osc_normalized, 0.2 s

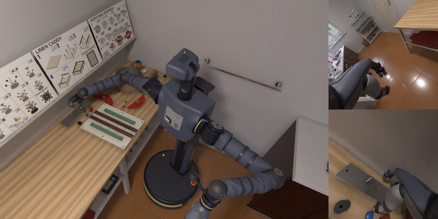R 402 -692 919, 0 0 -100, 32 -95 0, 84, tips 15 -3 124, 24 97 125, 6 96 125, -10 41 66, -21 39 60. L 431 399 1124, 0 0 -100, -100 0 0, 33, tips 14 -23 124, 23 -70 125, 6 -71 125, -10 -40 66, -22 -39 60. Base. Camera 710 432 2090, -50 -43 -75, -70 71 7

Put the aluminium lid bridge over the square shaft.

[0.017, -0.044, -0.065, 0.000, 0.000, 0.000, -0.75, 0.000, 0.000, 0.000, 0.000, 0.000, 0.000, 0.000, 0.000, 0.000, 0.000, 0.000, 0.000, 0.000, 0.000, 0.000, 0.000, 0.000, 0.000, 0.000, 0.000, 0.000, 0.32, 0.000, 0.000, 0.000, 0.000, 0.000, 0.000, 0.000, 0.000, 0.000, 0.000, 0.000, 0.000, 0.000, 0.000, 0.000, 0.000, 0.000, 0.000]
